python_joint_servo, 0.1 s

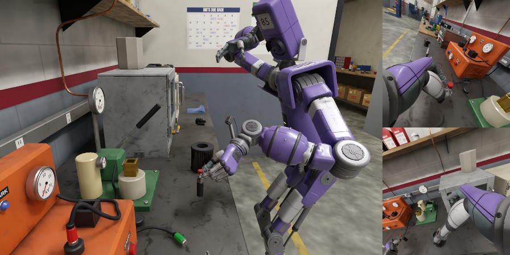R joints 138 46 -52 142 89 -94 137, 316 -26 1349, 27 71 -65, 95 -32 4, 96, tips 15 -12 123, 21 106 124, 4 106 125, -13 107 122. L joints 4 57 8 129 -1 -80 138, 458 446 1017, 82 1 -57, 1 -100 0, 4, tips 15 -32 124, 16 -57 126, 7 -44 64, -10 -42 57. Torso joints 474. Camera 490 1111 1388, 0 -95 -31, -100 0 0
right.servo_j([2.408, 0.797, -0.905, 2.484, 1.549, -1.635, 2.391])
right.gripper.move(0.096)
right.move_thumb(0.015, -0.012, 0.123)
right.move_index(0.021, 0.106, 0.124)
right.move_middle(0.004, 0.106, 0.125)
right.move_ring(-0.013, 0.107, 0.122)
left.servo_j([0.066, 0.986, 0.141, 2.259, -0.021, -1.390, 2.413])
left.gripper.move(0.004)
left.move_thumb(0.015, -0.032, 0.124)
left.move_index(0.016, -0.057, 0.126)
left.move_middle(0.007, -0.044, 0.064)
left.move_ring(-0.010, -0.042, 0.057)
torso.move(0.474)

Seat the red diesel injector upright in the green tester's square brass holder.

left.servo_j([0.075, 0.986, 0.135, 2.257, -0.022, -1.392, 2.413])
left.gripper.move(0.000)
left.move_thumb(0.016, -0.044, 0.120)
left.move_index(0.018, -0.044, 0.121)
left.move_middle(0.007, -0.044, 0.063)
left.move_ring(-0.010, -0.042, 0.056)
